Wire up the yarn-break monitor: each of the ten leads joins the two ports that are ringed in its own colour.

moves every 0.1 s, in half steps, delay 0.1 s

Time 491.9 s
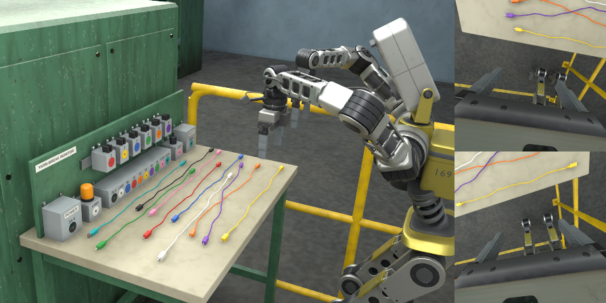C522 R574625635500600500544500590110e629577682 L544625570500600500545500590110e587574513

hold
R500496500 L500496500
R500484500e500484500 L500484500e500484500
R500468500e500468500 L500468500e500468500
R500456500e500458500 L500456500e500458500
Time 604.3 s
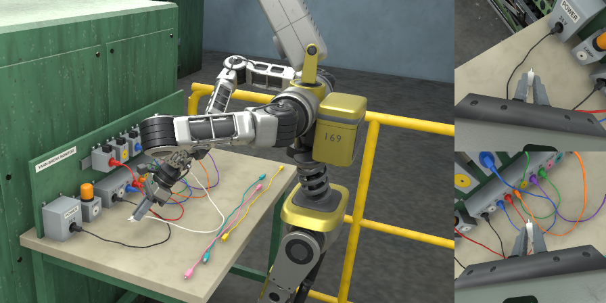C522 R470660614450581532563508577013e517587659 L445679560443581486476500597013e472593509

R413532441485456508500e495532489 L456508541502546500500e506512485
R433574477485476508500 L456510541502546500500
R452596503487490508500 L456512541500546500500
R462598516489498505500 L456516541500546500500e502514498
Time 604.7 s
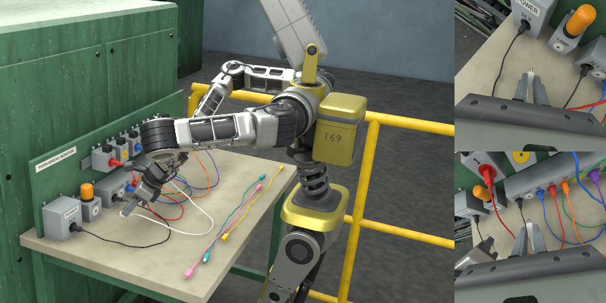C522 R453669604440580509538519590013e517597657 L435681569442581506510500599013e472594507

R456586523490500503500 L458522539500542500500e500520502
R447572526 L459528531500534500500e499524508
R451550526496502502500e504544483 L468526524500520500500e499526510
R462530520e505532487 L481524512
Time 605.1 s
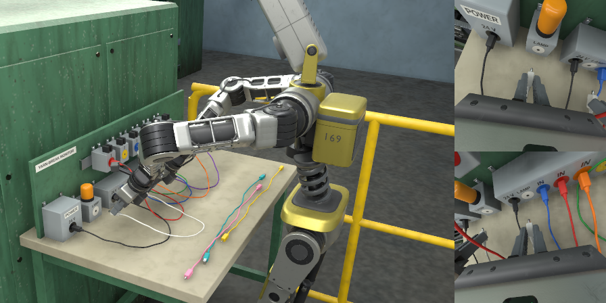C522 R442686608438579505537524590013e517609653 L426686577446581522537500593013e472600509

R479514514e504516496 L492514505
R493504507
hold
hold
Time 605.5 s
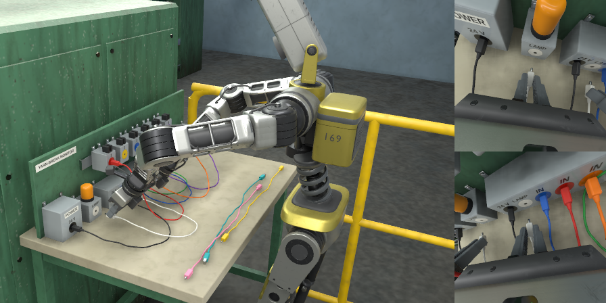C522 R439688610438578504538525589013e518611653 L425688578446581522538500592013e472601510

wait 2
R489500505 L489500505
R477498509500500498500 L477500511
R467498514 L468500516
R463498514 L464500516
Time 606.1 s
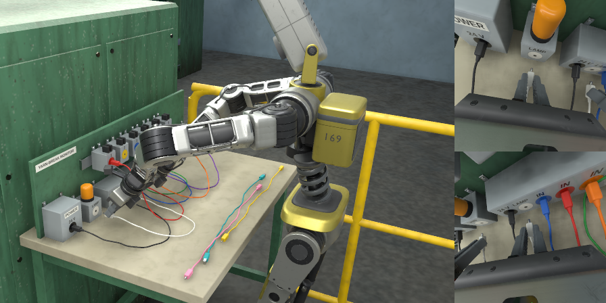C522 R435688612439579504538525589013e517611651 L421688579446581522538500592013e471601513

R467498514 L467498514
R475498511 L473498511
R481500508 L479500508
R479500510 L477500509
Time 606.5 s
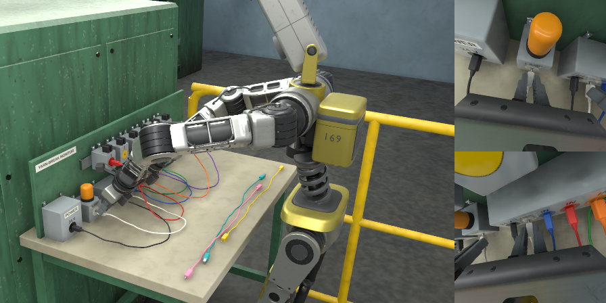C522 R430688614439579504538525589013e517612647 L416688582447582522538500592013e470601517

R475500511 L473500509
R471500511 L471500509502500504500
L475500509
R481500508 L479500506
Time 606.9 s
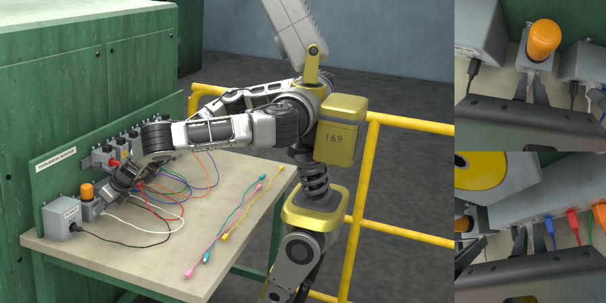C522 R428688615440580504538524589013e517613645 L414688582447582522538500592013e470601519

R492500503 L490500501
R504500500 L502500498
R506500499 L504500498
hold
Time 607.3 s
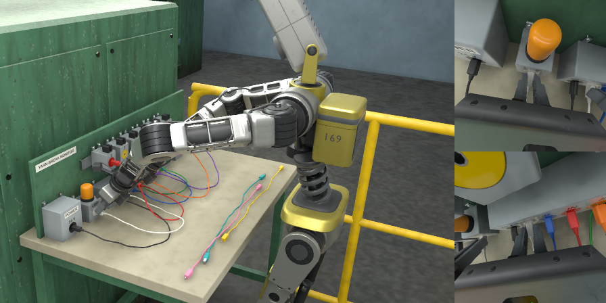C522 R428688615439579504538525589013e517612647 L414688582446581523539500592013e470602517

L502498498
hold
R504498500500500500510 L502498498500500500513
hold
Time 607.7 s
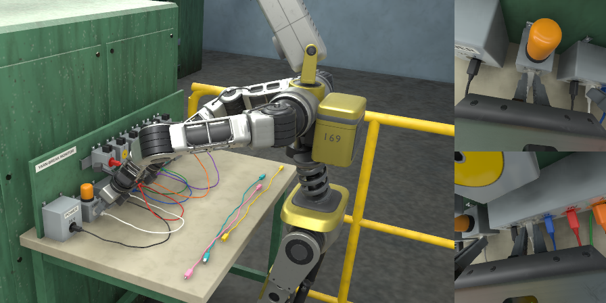C522 R428688615438579504538525589013e517612647 L414688582446581523539500592024e470602517

hold
hold
R502500500 L502500498
R514490496 L513490494
